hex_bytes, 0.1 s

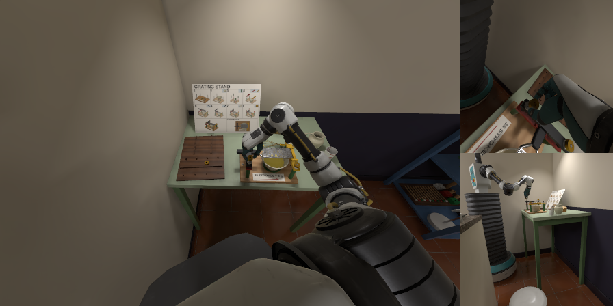R 88 513 425, 0 100 0, -97 0 -23, 10, tips 15 30 124, 15 64 125, 6 45 63, -10 43 56, -22 42 51. Base. Head -26 49. Camera 1548, 0 75 66, 100 0 0

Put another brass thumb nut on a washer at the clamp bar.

801801813800800800FFF800800800800800800800800800800800800800800800800800800800800
